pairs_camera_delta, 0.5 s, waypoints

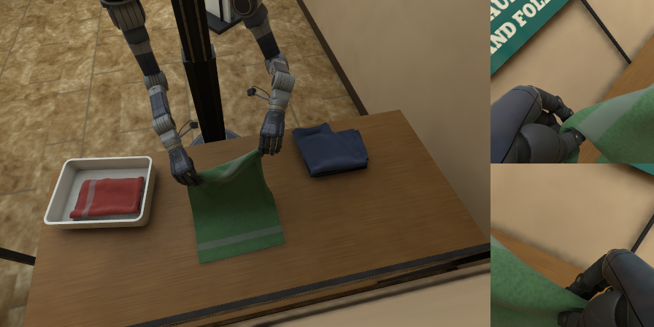R -181 64 985, 39 70 60, 18 58 -79, 0, tips 15 38 125, 23 54 127, 5 53 128, -12 47 121, -27 49 109. L 70 -48 927, -6 80 60, 27 -57 78, 0, tips 24 -57 121, 21 -74 125, 5 -47 125, -13 -56 122, -28 -58 109. Base. Camera 1079, -1 -50 -86

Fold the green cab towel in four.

R: position x=-10 y=-14 z=+78 rotation rx=+3.8 ry=-3.6 rz=+3.4 grip=-1 thumb thumb_x=+3 thumb_y=+28 thumb_z=-12 index index_x=-4 index_y=-18 index_z=-7 middle middle_x=-1 middle_y=-12 middle_z=-6 ring ring_x=+0 ring_y=+0 ring_z=+0 little little_x=+0 little_y=+0 little_z=+0 | L: position x=-10 y=-18 z=+83 rotation rx=+4.3 ry=-1.0 rz=-2.9 thumb thumb_x=-6 thumb_y=-11 thumb_z=-6 index index_x=+0 index_y=+7 index_z=-1 middle middle_x=+0 middle_y=+7 middle_z=-3 ring ring_x=+0 ring_y=-1 ring_z=+0 little little_x=+0 little_y=+0 little_z=+0 | base forward=+0 left=+0 turn_left=+0.0
